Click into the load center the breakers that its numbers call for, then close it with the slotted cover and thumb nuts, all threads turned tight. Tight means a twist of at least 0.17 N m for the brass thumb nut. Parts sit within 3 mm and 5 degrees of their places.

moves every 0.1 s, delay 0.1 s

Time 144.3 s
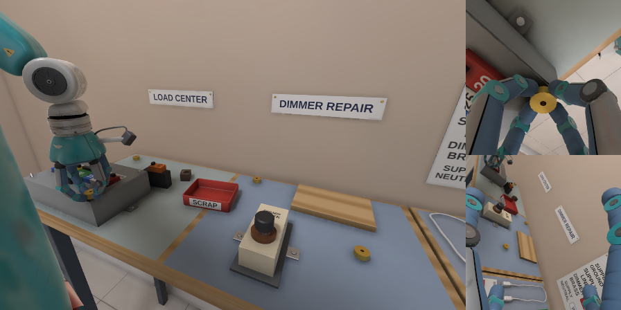C521 R602495236437507577577495564126t500427623i572500623m500572623r428500623e600518138 L429555338500600500581500441018t500516623i516500623m500484622r484500622e387448313 E548522

L499499500500521500500
Li485501492r512501493
L499499500500501500500
Li485501492r512501493
L499499500500503500500t500482489i475501484m500524485r523501486
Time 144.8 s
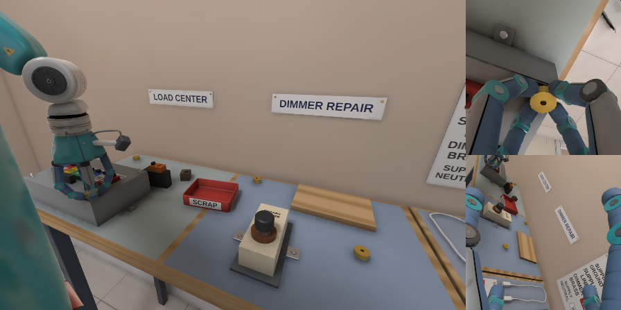C521 R602495236437507577577495564126t500427623i572500623m500572623r428500623e600518138 L429555338500600500569500428018t500516623i516500622m500484622r484500622e387448313 E548522

L499499500500506500500t500474482i466501473m500533474r532501475
L499498499500513500500i466501473m500534474r533501475
L499498499500521500500t500474482i466501473r532501475
L499498500500532500500i466501473r532501475
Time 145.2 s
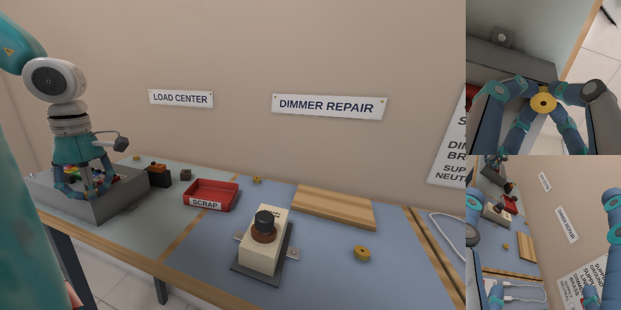C521 R602495236437507577577495564126t500427623i572500623m500572623r428500623e600518138 L429555338500600500559500419017t500515622i515500622m500485622r485500621e387447313 E548522

L499498500500541500500i466501473r532501476
L499498500499546500500i466501473r532501476e499501500
L500498500499548500500i466501473r532501476
L499498500500548500500i466501473r532501476
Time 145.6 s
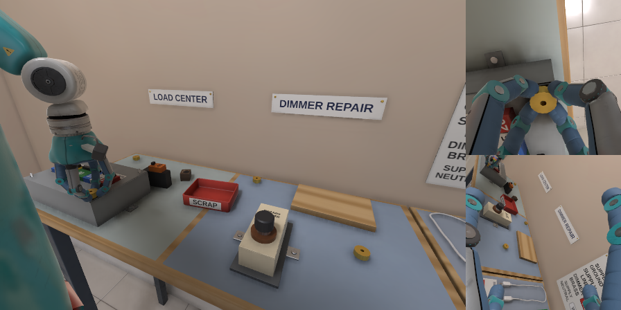C521 R602495236437507577577495564126t500427623i572500623m500572623r428500623e600518138 L429556338500600500503500400017t500515622i515500622m500485622r485500621e387448314 E548522

L499498499500548500500i466501473r532501476
L500498500500548500500i466501473r532501476
L500498500500549500500i466502473r532502476
L500498500500536500500i466502473m500534473r532502476
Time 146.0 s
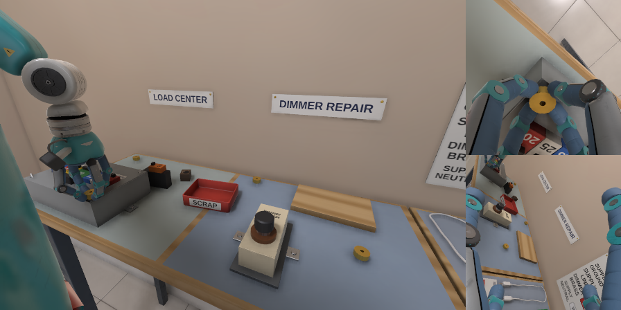C521 R602495236437507577577495564126t500427623i572500623m500572623r428500623e600518138 L429556338500600500431500427017t500514622i515500622m500484622r485500621e388447314 E548522

L500498500500517500500i466502473r532502476e499502499
Li466502473r532502476
Li466502473r532502476
Lt500476483i467502474m500533474r531502477
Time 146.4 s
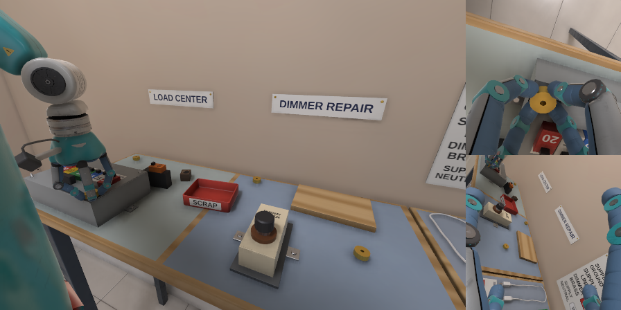C521 R602495236437507577577495564126t500427623i572500623m500572623r428500623e600518138 L429556338500600500422500437017t500515622i515500622m500484622r485500621e388447314 E548522

Lt500488493i482501490m500518490r517501491
Lt500501500i500500501m500500501r501500500
Lt500501500i501500500m500499500r499500500
Lt500502500i502500500m500497500r498500500
Lt500503499i503500499m500497499r497500499
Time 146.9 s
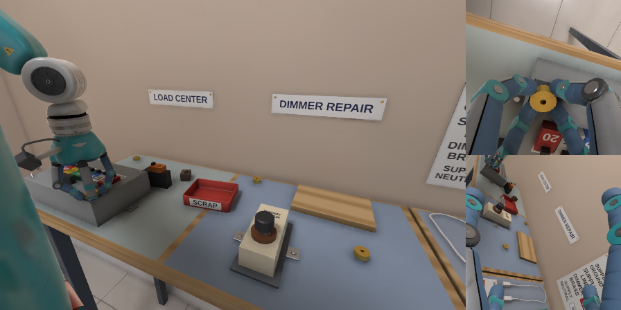C521 R602495236437507577577495564126t500427623i572500623m500572623r428500623e600518138 L429555338500600500422500438022t500518623i518500623m500482623r483500622e388447314 E548522

Lt500509500i509500500m500491500r491500500
Lt500510500i510500500m500491500r489500501
Lt500507501r492500502
Li504500500m500496500r496500501
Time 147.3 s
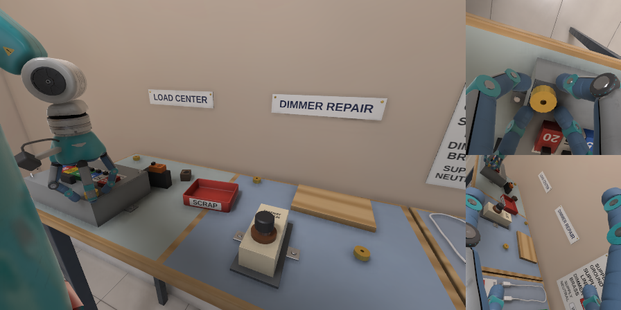C521 R602495236437507577577495564126t500427623i572500623m500572623r428500623e600518138 L429555338500600500421500438041t500527623i527500623m500474623r473500623e388447314 E548522

hold
L500494499
L500485499
L502473500500499500500
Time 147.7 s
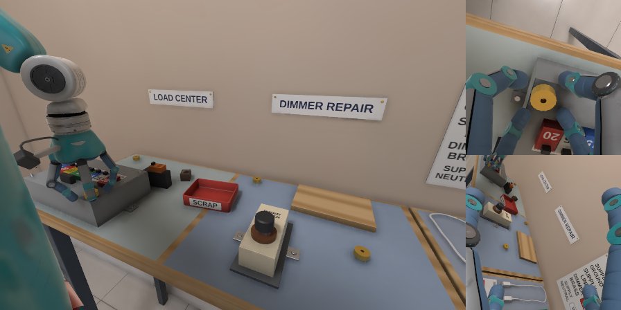C521 R602495236437507577577495564126t500427623i572500623m500572623r428500623e600518137 L429553338500600500421500438042t500528623i528500623m500472623r472500623e387446312 E548522

L506462500500497500500
L517458500500492500500
L531461500500487500500e498503499
L542473502500482500500e507510519
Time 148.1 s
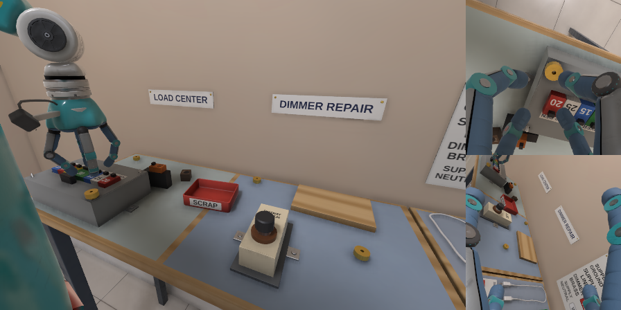C521 R602495236437507577577495564126t500427623i572500623m500572623r428500623e600518138 L437536338500600500429500429042t500528623i528500623m500472623r472500623e384444306 E548522

L549488502500479500500
L553498502500478500500
L554503502500477500500
L554505502500476499500
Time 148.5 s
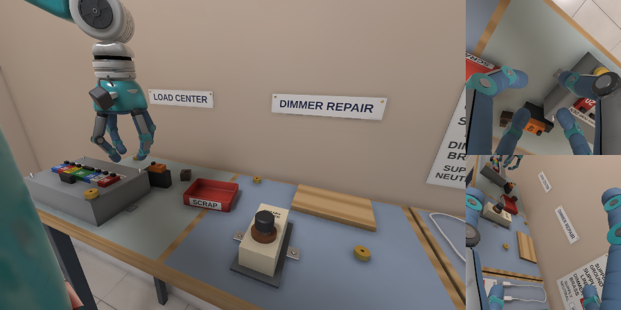C521 R602495236437507577577495564126t500427623i572500623m500572623r428500623e600518138 L459534339499600500455500410042t500528623i528500623m500472623r472500623e395450324 E548522

L553505501501476499500
L553505501501477500500
L554505501500477500500e550515533
L553506499500476499500
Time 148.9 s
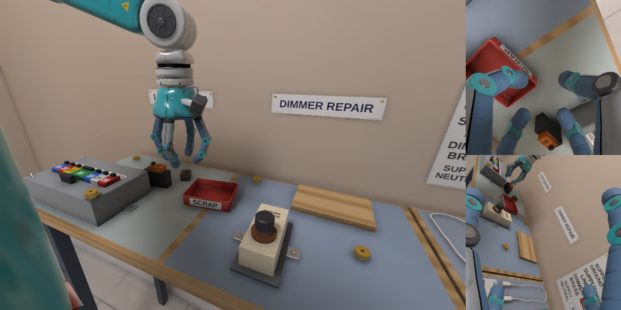C521 R602495236437507577577495564126t500427623i572500623m500572623r428500623e600518137 L486537339499600500493500400042t500528623i528500623m500472623r472500623e415457341 E548522

L553506497501475499500
L552506494500474500500
L552506490500473500500
L551506487501472499500
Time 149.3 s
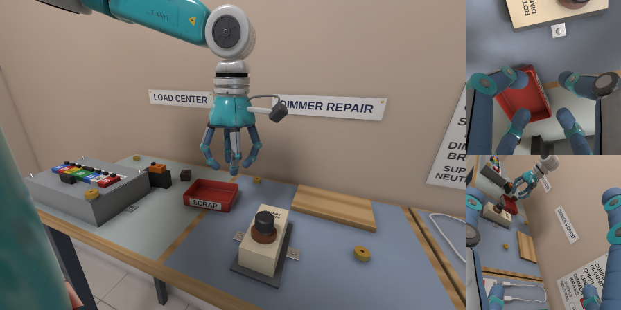C521 R602495236437507577577495564126t500427623i572500623m500572623r428500623e600518137 L506540337499600499527500404042t500528623i528500623m500472623r472500623e438464349 E548522

L551506484501471499500e553510503
L550506481500471499500
L549506480500471500500
L548507478500470500500
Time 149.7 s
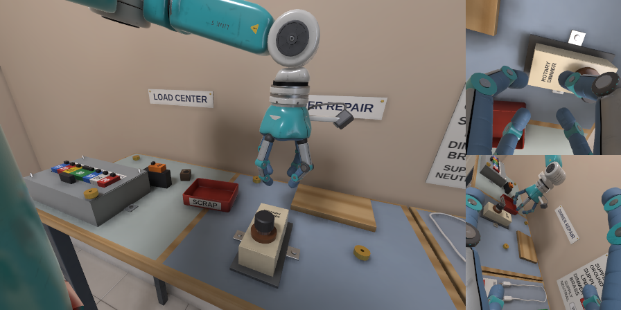C521 R602495236437507577577495564126t500427623i572500623m500572623r428500623e600518138 L528543329499600500566500424042t500528623i528500623m500472623r472500623e462469349 E548522

L547508477501470500500
L546510478501471499500
L544514480501473499500
L537520483500477499500
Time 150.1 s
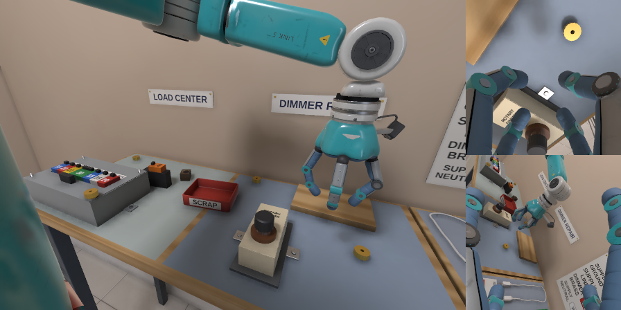C521 R602495236437507577577495564126t500427623i572500623m500572623r428500623e600518138 L549548320499600500591501459042t500528623i528500623m500472623r472500623e483475342 E548522

L527526486500482500500
L516525491500489500500
L507520496500495499500
L502512499
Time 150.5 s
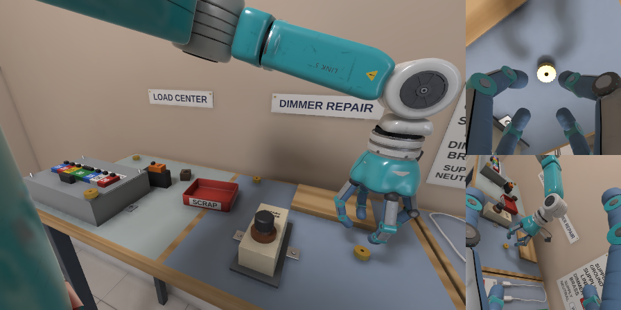C521 R602495236437507577577495564126t500427623i572500623m500572623r428500623e600518138 L557559316499600500597500477042t500528623i528500623m500472623r472500623e491483336 E548522

hold
hold
hold
hold
L499505500
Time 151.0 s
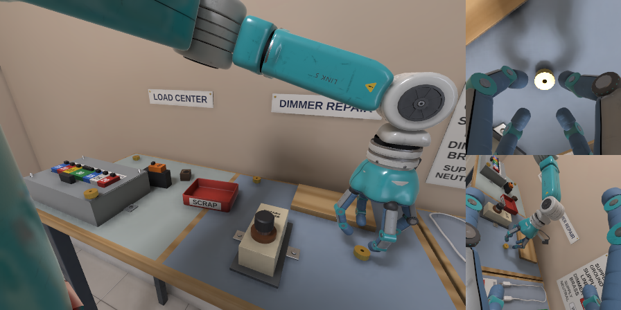C521 R602495236437507577577495564126t500427623i572500623m500572623r428500623e600518138 L558560316500600500597500477042t500528623i528500623m500472623r472500623e492484336 E548522

L499511499
L499517498
L500519498
L499517499
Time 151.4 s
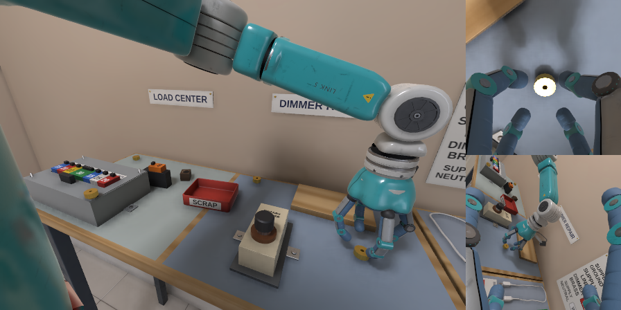C521 R602495236437507577577495564126t500427623i572500623m500572623r428500623e600518138 L558566315500600500597500477042t500528623i528500623m500472623r472500623e492488334 E548522

L499512499
L499506499500499500500
hold
hold
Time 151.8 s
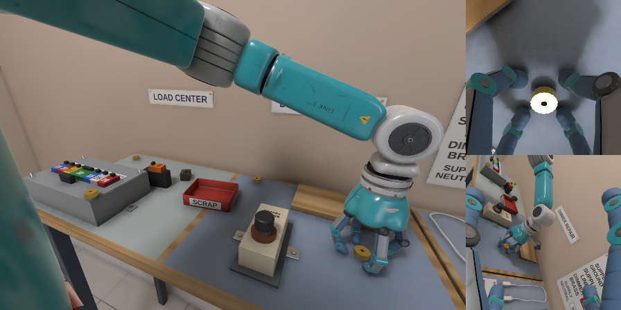C521 R602495236437507577577495564126t500427623i572500623m500572623r428500623e600518138 L557571315500600500597500477042t500528623i528500623m500472623r472500623e493490334 E548522

Lt500492500i492500500m500507500r508500500
Lt500488500i489500500m500511500r512500500
Lt500489500i489500500m500511500
Lt500495498i493500498m500507498r507500497
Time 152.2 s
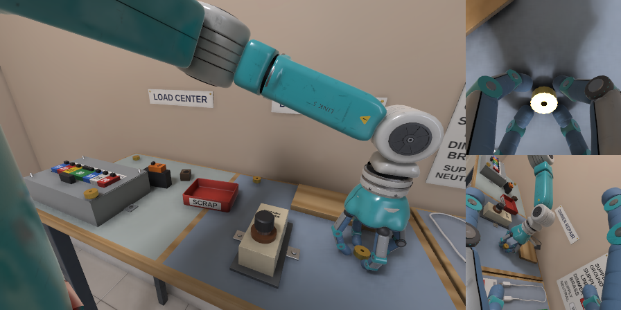C521 R602495236437507577577495564126t500427623i572500623m500572623r428500623e600518138 L557571315500600500597500477022t500517623i518500623m500482623r482500623e493490334 E548522

Lt500488494i482500492m500518492r518500491
Lt500482489i475500484m500526484r526500484
L500494500t500481489i475500484m500525484r526500484
L499487500t500482490r525500485
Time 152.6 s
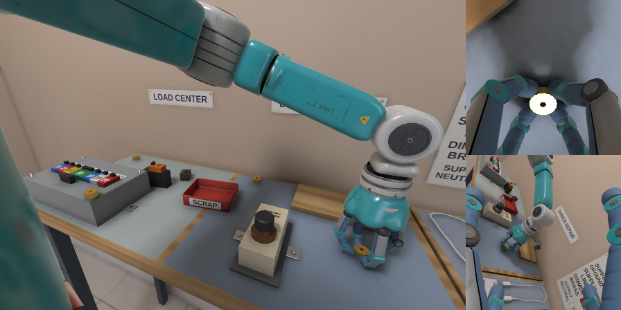C521 R602495236437507577577495564126t500427623i572500623m500572623r428500623e600518138 L557571315500600500597500477017t500515622i515500621m500484622r485500621e493490334 E548522

L495476501500496500500i476500485
L490467504500491500500
L480464509501483500500
L468467513501473500500
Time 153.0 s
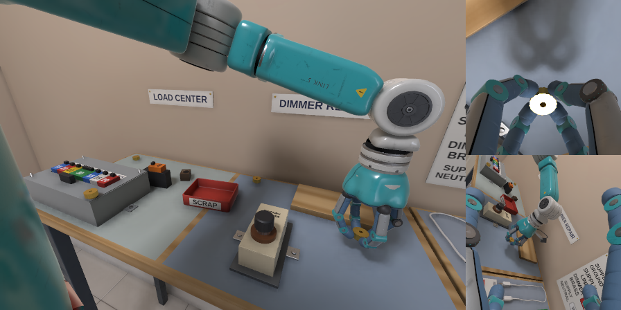C521 R602495236437507577577495564126t500427623i572500623m500572623r428500623e600518138 L553559318500600500600500491017t500515622i515500621m500484622r485500622e487482339 E548522

L460475517500465500500e461480521
L455484519500460500500e457483519
L453492520500458501500e454489516
L452495520500458501500e452492513
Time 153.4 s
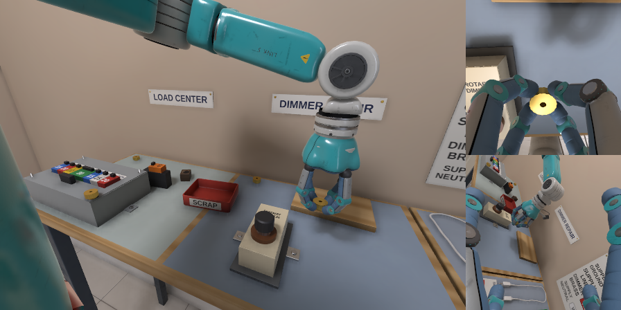C521 R602495236437507577577495564126t500427623i572500623m500572623r428500623e600518138 L534552326500600500588500547017t500515622i515500621m500484622r485500622e469475347 E548522

L453496520500458500500e454491509
L451497520500457500500
L453496520500458500500
L453496520500459501500
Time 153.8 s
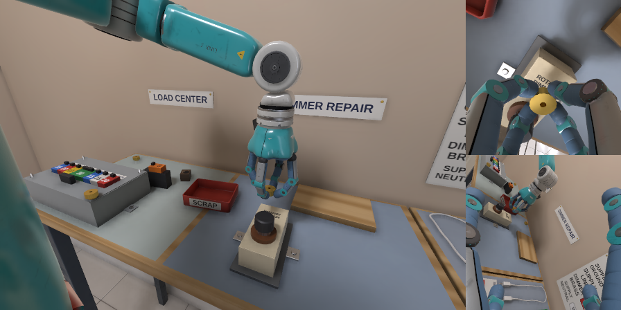C521 R602495236437507577577495564126t500427623i572500623m500572623r428500623e600518138 L514550335500600500543500590017t500515622i515500621m500484622r485500622e447471350 E548522

L452496520500458501500
L452497520500458500500
L453497520501458500500
L453496520501458501500
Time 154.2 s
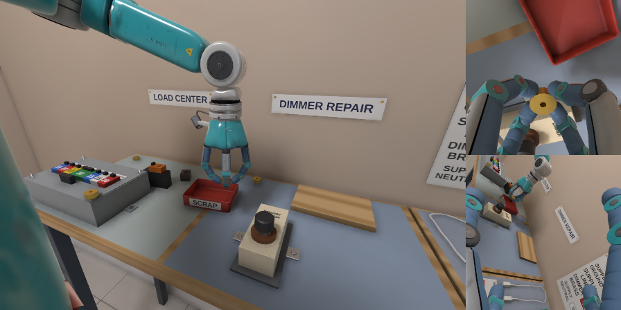C521 R602495236437507577577495564126t500427623i572500623m500572623r428500623e600518138 L493550344500600500481500598017t500515622i515500621m500484622r485500622e426466347 E548522

L453496520500458501500
L453496520500458500500
L452496520500458500500
L452496520500458500500
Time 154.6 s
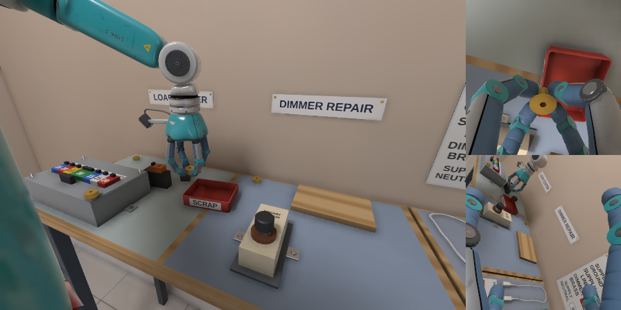C521 R602495236437507577577495564126t500427623i572500623m500572623r428500623e600518138 L472548353500600500426500567017t500515622i515500621m500484622r485500622e410460339 E548522

L453497520500459500500
L453497521500459501500
L455497519500460501500
L459497517501464500500
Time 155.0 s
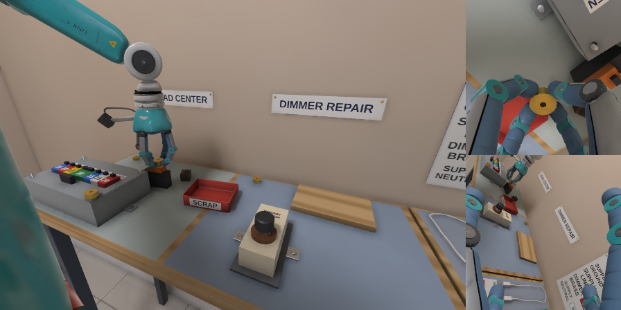C521 R602495236437507577577495564126t500427623i572500623m500572623r428500623e600518138 L452548362500600500401500511017t500515622i515500621m500484622r485500622e400454330 E548522

L467497514501471500500
L476497510500479500500
L487498505500488500500
L495498502
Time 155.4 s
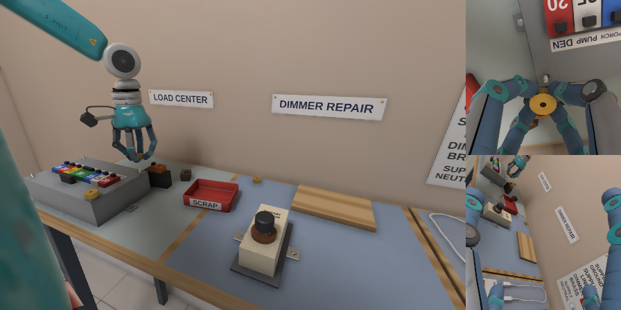C521 R602495236437507577577495564126t500427623i572500623m500572623r428500623e600518138 L441547367500600500403500477017t500515622i515500621m500484622r485500622e397451327 E548522

hold
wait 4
L500499499
hold
hold
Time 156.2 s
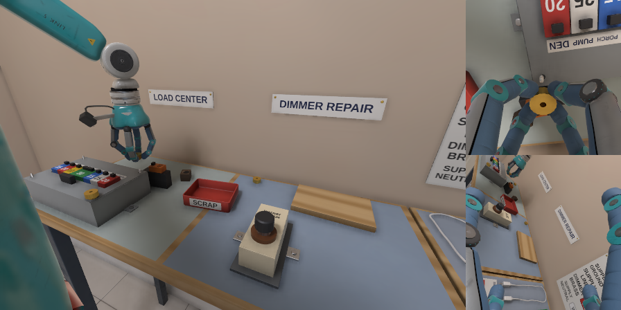C521 R602495236437507577577495564126t500427623i572500623m500572623r428500623e600518138 L441547367500600500403500477017t500515622i515500621m500484622r485500622e397451327 E548522

L500504499500494500500t500484490i477501486m500523486r523501486
L500509499500489500500t500485492i479501488m500521488r521501488
L500511499500488500500t500486492i480501489m500520489r520501489
L500511499500489500500t500487493i481501490m500519490r519501490
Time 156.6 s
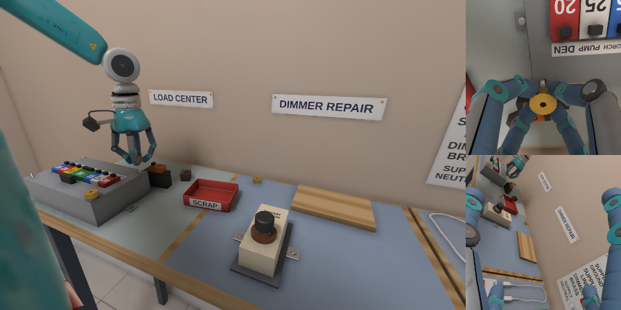C521 R602495236437507577577495564126t500427623i572500623m500572623r428500623e600518138 L441550366500600500406500465018t500515622i515500622m500484622r485500622e398453328 E548522

L500510499500493500500t500492496i488501494m500512494r512501494
L500508499500497500500i488501494r512502494
L500507499i488502494m500512494r512502494
L500506499500504500500i489502495r512502495
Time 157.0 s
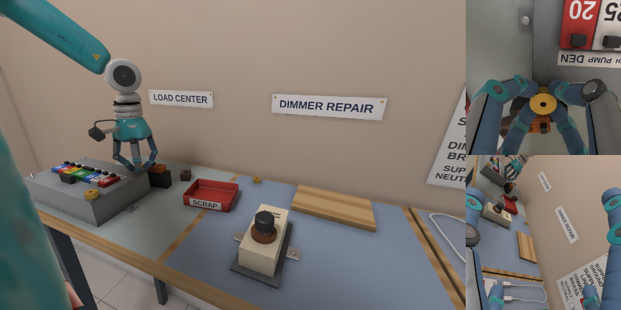C521 R602495236437507577577495564126t500427623i572500623m500572623r428500623e600518138 L441555366500600500409500460018t500515622i516500622m500484622r484500622e399455330 E548522

L500503500500523500500i489502495r512502495
L500501499500544500500i488502494r513502494
L500501499500555500500t500490495i486502493m500514493r515502493
L500501499499557500500t500488494i484502492m500516492r516502492
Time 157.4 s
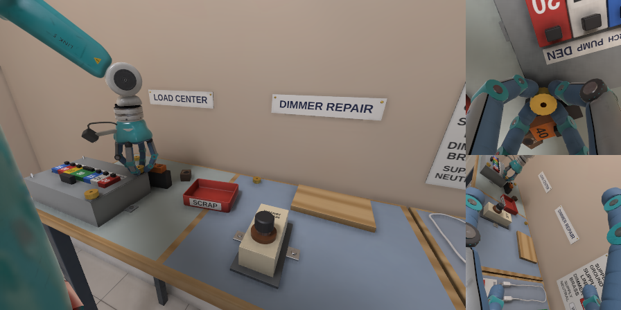C521 R602495236437507577577495564126t500427623i572500623m500572623r428500623e600518138 L441556366500600501401499512018t500516622i516500622m500484622r484500622e399455330 E548522

L500501499499556500500i484502491m500517491r517502491
L500501499499556499500i484502491r517502491
L500500499499557499500i484502491r517502491
L500500499499558500500i484502492m500516492r517502492
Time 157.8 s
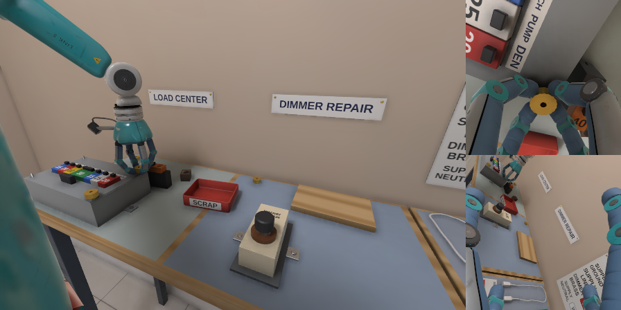C521 R602495236437507577577495564126t500427623i572500623m500572623r428500623e600518138 L441555366500600500443500582018t500515622i516500622m500484622r484500622e399455330 E548522

L500501499500557500500i484502492r517502492
L500500499500557500500i484502492r517502492
L500500499499557500500i484502491r516502491
L500501499499557500500i483502491r516502491
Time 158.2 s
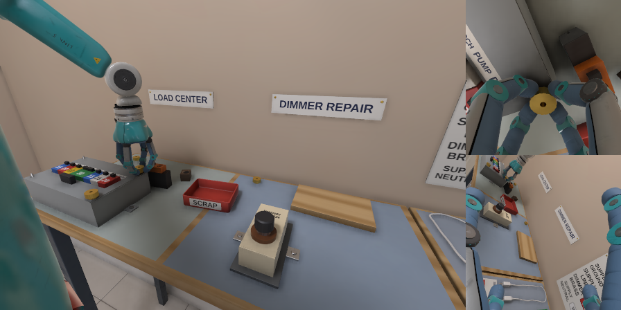C521 R602495236437507577577495564126t500427623i572500623m500572623r428500623e600518138 L441556366500600500524500597018t500515622i516500622m500484622r484500622e399455330 E548522

L500500499499556500500i483502491r516502491
L500500499499557500500i483502491r516502492
L500501499499557499500i483502491r516502492
L499500499499557499500i483502491r516502492
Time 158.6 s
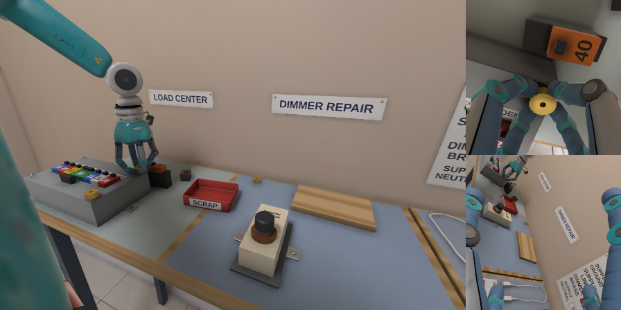C521 R602495236437507577577495564126t500427623i572500623m500572623r428500623e600518138 L441556366500600500588500547018t500515622i516500622m500484622r485500622e399455330 E548522

L499500499500556500500i483502491r516502492
L499500499500557500500i483502491r516502492
L499500499499557500500i484502491r516502491
L499500499499556500500i483502491m500517491r516502491
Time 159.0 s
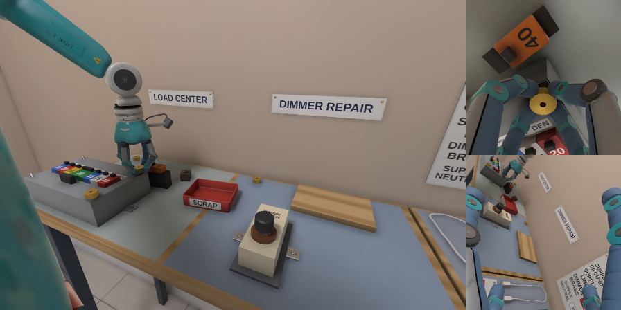C521 R602495236437507577577495564126t500427623i572500623m500572623r428500623e600518138 L441556366500600500594500465018t500515622i516500622m500484622r484500622e399455330 E548522

L499500499499556500500i483502491r516503492
L499500499500556499500i483502491r516503492
L500500499500557499500i484503491r516503492
L500500499499557500500i484503491r516503491
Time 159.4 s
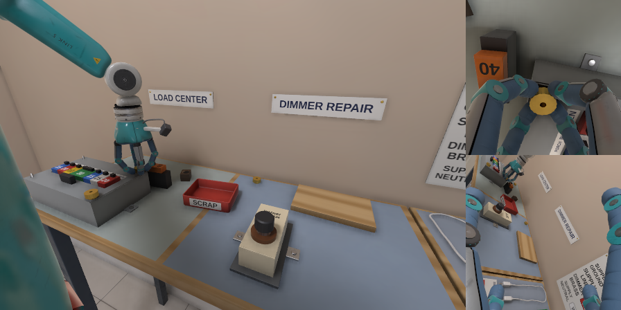C521 R602495236437507577577495564126t500427623i572500623m500572623r428500623e600518138 L441556366500600500527500404018t500515622i516500622m500484622r484500622e399455330 E548522

L500500500499557500500i484503491r516503491
L500500500499556500500i484503491r517503491
L500500499500556500500i484503492r517503492
L500500499500553500500i484503492r517503492
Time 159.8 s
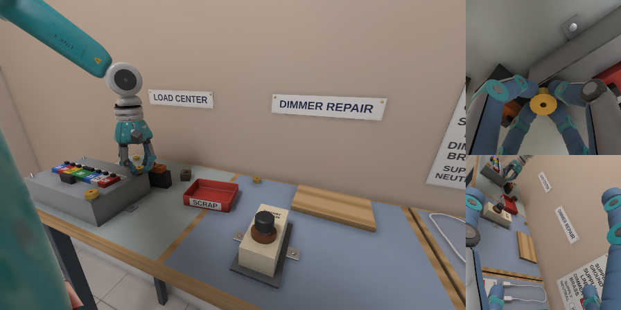C521 R602495236437507577577495564126t500427623i572500623m500572623r428500623e600518138 L441556366500600500455500411018t500515622i515500622m500484622r484500622e399456330 E548522

L500500500500533500500i484503492r517503491
L500500500500512500500i484503492r517503491
Li484503491r517503491
Li484503491r517503491
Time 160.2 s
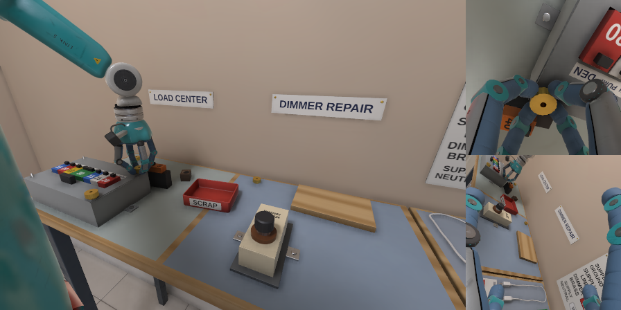C521 R602495236437507577577495564126t500427623i572500623m500572623r428500623e600518138 L441556366499600500431500428018t500515622i515500622m500484622r484500622e399456330 E548522

Lt500491496i488502494m500513494r513502494
Lt500497498i496501498m500504498r505501498
L500500500499498499500t500501500i501500500m500499500r499500500
L500500499499492499500t500502500i502500500m500498500r498500500
L500500500500483500500t500503500i503500500m500497500r497500500
L499499500501466501500t500504500i504500500m500496500r496500500
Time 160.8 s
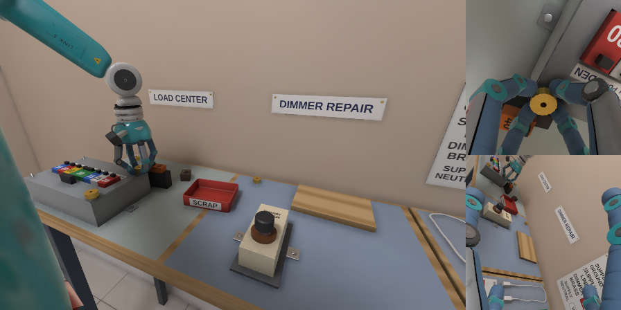C521 R602495236437507577577495564126t500427623i572500623m500572623r428500623e600518138 L441556366500600500437500422022t500518622i517500622m500482622r482500623e399456330 E548522

L499498500501450500500t500505500i505500500m500495500r494500500
L499498500500442500500i504500501m500496501r493500501
L499498500500441500500t500503501i503500501m500497501r496500501
L499499500501441500500i502500501
